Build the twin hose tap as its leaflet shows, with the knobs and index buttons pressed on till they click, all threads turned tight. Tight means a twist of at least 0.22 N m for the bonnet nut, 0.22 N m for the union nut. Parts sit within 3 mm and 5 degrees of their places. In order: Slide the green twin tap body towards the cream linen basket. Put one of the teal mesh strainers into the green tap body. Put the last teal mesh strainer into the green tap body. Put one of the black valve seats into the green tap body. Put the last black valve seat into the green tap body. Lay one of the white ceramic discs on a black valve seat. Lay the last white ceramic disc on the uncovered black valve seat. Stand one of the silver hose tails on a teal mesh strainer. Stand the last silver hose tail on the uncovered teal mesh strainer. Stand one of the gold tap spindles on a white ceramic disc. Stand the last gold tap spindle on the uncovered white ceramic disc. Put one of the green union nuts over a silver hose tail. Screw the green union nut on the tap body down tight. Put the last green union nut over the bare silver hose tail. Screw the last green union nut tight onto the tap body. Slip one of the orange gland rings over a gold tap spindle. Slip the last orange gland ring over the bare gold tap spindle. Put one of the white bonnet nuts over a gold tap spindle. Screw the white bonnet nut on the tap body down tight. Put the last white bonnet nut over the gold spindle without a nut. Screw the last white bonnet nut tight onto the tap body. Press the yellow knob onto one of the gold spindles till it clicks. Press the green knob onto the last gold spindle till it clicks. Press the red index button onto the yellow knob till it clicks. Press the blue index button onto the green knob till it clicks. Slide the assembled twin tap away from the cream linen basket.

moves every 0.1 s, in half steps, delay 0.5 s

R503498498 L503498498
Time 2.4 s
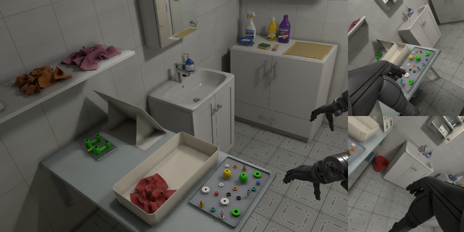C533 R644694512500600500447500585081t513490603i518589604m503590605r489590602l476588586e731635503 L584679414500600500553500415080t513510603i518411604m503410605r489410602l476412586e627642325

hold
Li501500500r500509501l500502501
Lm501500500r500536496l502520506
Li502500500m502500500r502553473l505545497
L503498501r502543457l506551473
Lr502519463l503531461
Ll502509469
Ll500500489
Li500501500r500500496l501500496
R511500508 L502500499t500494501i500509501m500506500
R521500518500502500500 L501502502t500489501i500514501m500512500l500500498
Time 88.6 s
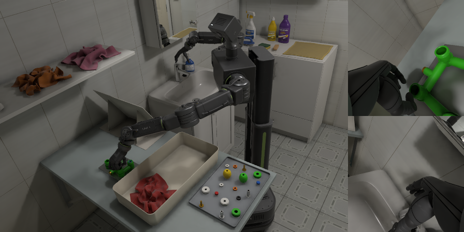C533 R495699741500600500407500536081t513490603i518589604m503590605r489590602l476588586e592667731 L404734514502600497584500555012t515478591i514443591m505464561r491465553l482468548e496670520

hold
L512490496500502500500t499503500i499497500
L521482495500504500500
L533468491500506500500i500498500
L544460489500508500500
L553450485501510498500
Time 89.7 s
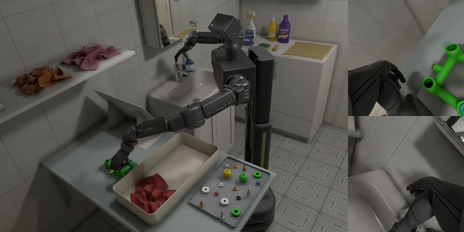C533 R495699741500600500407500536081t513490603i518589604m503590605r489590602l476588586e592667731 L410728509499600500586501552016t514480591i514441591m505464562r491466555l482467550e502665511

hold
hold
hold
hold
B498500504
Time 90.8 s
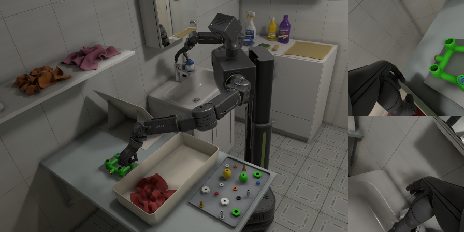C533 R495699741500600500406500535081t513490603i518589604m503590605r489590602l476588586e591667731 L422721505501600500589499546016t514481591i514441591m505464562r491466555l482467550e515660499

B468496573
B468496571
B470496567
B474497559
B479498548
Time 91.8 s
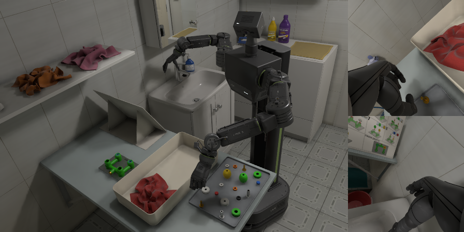C533 R475699706500600500400500494081t513490603i518589604m503590605r489590602l476588586e567667737 L505721462499600500562500578016t514481591i514441591m505464562r491466555l482467550e592660494

hold
hold
L520510508500502500500
L538526512500506500500
L561546518500510500500
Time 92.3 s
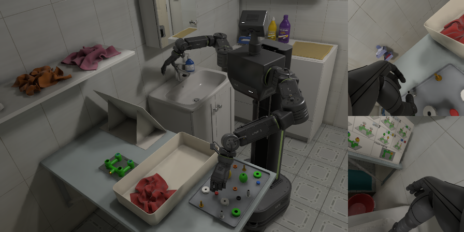C533 R473699700500600500401500487081t513490603i518589604m503590605r489590602l476588586e562667737 L519721458499600500557500582016t514481591i514441591m505464562r491466555l482467550e604660496

L579560522500514500500
L589568523500516500500
L587570524500516500500
L575566522502514499500
L559562518502510499500
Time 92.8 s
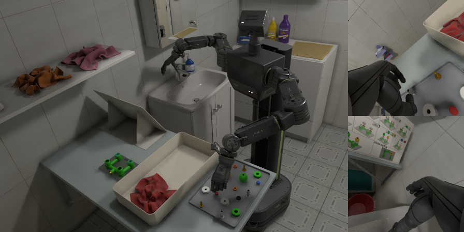C533 R473699700500600500401500487081t513490603i518589604m503590605r489590602l476588586e563667737 L521723459500600500557500582016t514481591i514441591m505464562r491466555l482467550e607661496

L541552513502508499500
L525542509500506500500e512508501
L514526504
hold
hold
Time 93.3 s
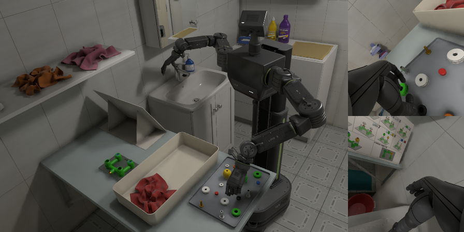C533 R473699700500600500401500487081t513490603i518589604m503590605r489590602l476588586e563667737 L538736463500600499566501575016t514481591i514441591m505464562r491466555l482467550e623666495

L503500501
hold
hold
L503508501
L500516500
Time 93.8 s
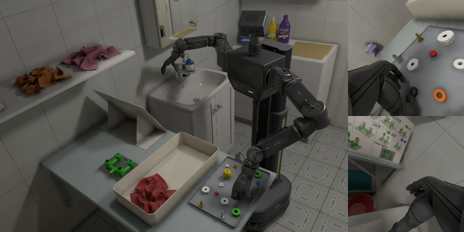C533 R473699700500600500401500487081t513490603i518589604m503590605r489590602l476588586e563667737 L543745465500600500569500573016t514481591i514441591m505464562r491466555l482467550e626668495

L500522500
L501522502
L503518501
L503512501
hold
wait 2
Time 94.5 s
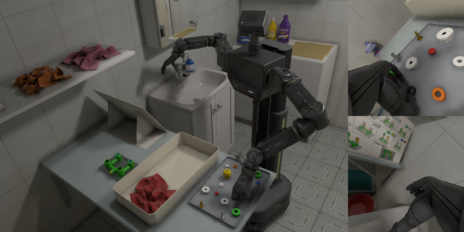C533 R473699700500600500401500487081t513490603i518589604m503590605r489590602l476588586e563667737 L543747465500600500569500573016t514481591i514441591m505464562r491466555l482467550e625669495

hold
Lt501495500i501505500
hold
Li500505500
Li500505500
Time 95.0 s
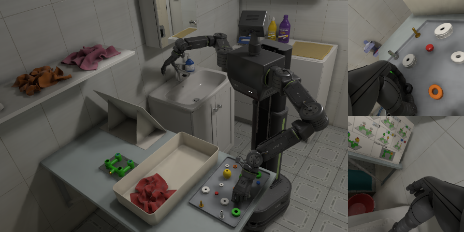C533 R473699700500600500401500487081t513490603i518589604m503590605r489590602l476588586e563667737 L543750465500600500569500573016t514481591i514441591m505464562r491466555l482467550e624670495

Lt500499500i500505500
Lt499501499i500501499
Lt500499498i501502498m500500498r500500498l501499498
Lm500500497
L501494502t501496499i501503499r500500498
L500484500i500503500m500500497r500500498l500500498
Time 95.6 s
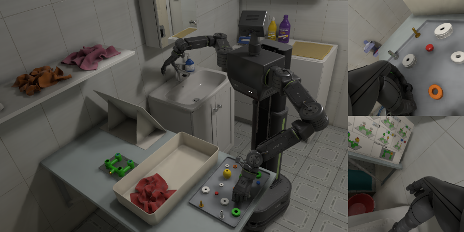C533 R473699700500600500401500487081t513490603i518589604m503590605r489590602l476588586e563667737 L543750465500600500569500573008t515476591i515447592m505464562r491466555l482467550e624670495

L496474500r500500498
L486464499502502499500i500503499m500500498r500500498l500500498
L474454498t500497499i500504499m500500498r500499498
L460448496502502499500m500499498l500499499
L447442494502502499500
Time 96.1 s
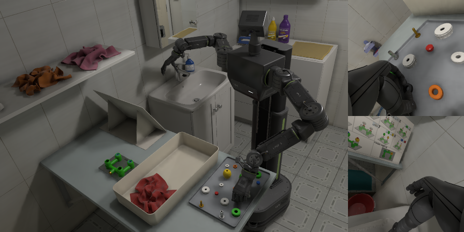C533 R473699700500600500401500487081t513490603i518589604m503590605r489590602l476588586e563667737 L543749465500600500569500573007t515476590i515448591m505464559r491466553l482467548e624670495

L435436493e445472499
L423430491502502499500
L411424490501502497500
L402420490503502496500
L396422491
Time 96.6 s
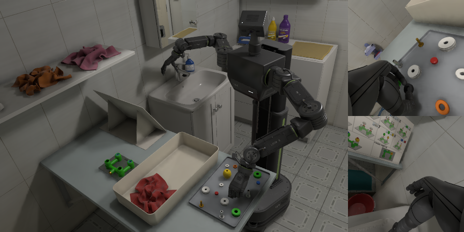C533 R473699700500600500401500487081t513490603i518589604m503590605r489590602l476588586e563667737 L538741464500600501569499572007t515476591i515448592m505463556r492465550l482466545e623668495

L401436491502502499500
L415464493502502499500
L441488495
L470500498
L490502498
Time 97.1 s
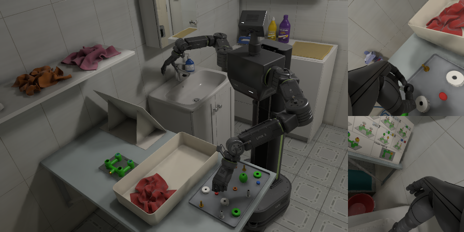C533 R473699700500600500401500487081t513490603i518589604m503590605r489590602l476588586e563667737 L520726462503600503570496571007t515476591i515448592m505463555r492465550l482466545e608662495

hold
hold
hold
hold
B504500493
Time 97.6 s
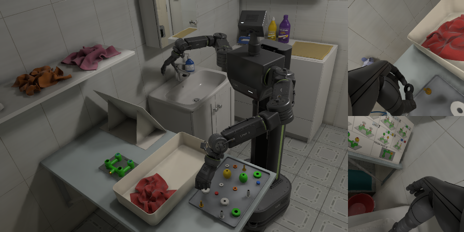C533 R473699700500600500401500487081t513490603i518589604m503590605r489590602l476588586e563667737 L506721461504600504571494570007t515476591i515448592m505463555r492465550l482466545e592662499

B510501481
B516501466
B523501454
B529500443
B533500435
B535500429
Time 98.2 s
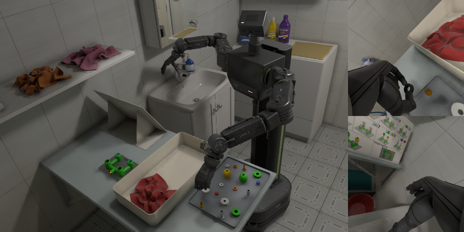C533 R473699701500600500401500488081t513490603i518589604m503590605r489590602l476588586e563667737 L504720461503600504571495570007t515476591i515448592m505463555r492465550l482466545e590662499

B537501425
B537500425
B536500428
B533500433
B529501440
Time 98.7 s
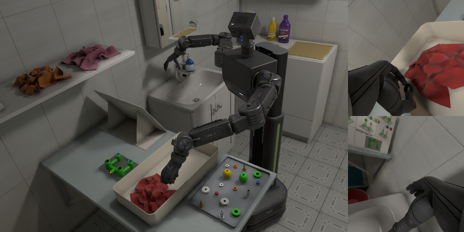C533 R478699716500600500400500506081t513490603i518589604m503590605r489590602l476588586e573667735 L465721475504600503583495556007t515476591i515448592m505463555r492465550l482466545e556662497

B524501450
B519501463
B512500477
B505500490
hold
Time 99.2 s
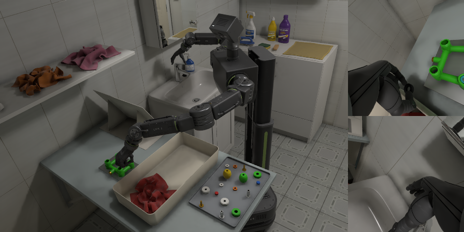C533 R490699737500600500405500532081t513490603i518589604m503590605r489590602l476588586e587667730 L413721508505600502595495532007t515476591i515448592m505463555r492465550l482466545e507662505

Li501504498r500500499
hold
hold
hold
hold
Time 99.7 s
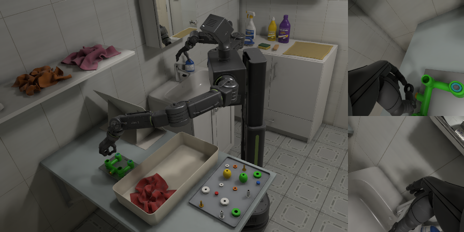C533 R497699745500600500410500543081t513490603i518589604m503590605r489590602l476588586e593667726 L393721527505600501598495520007t515476591i515448592m505463555r492465550l482466545e487662512

hold
hold
hold
hold
L493510505
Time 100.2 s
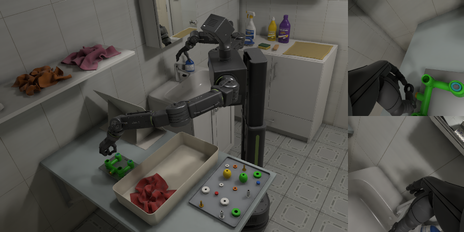C533 R497699745500600500410500543081t513490603i518589604m503590605r489590602l476588586e592667726 L394721527505600501598495520007t515476591i515449592m505463555r492465549l482466545e487662512

L484524512
L472538521500502500500
L468546525
L468548525
L472544521
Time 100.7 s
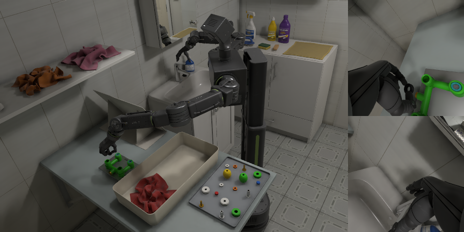C533 R497699745500600500410500543081t513490603i518589604m503590605r489590602l476588586e592667726 L394721527505600501598495520007t515476591i515449592m505463555r492465549l482466545e487662512

L481538514500500500500
L488532509
hold
L499510502
L501502498
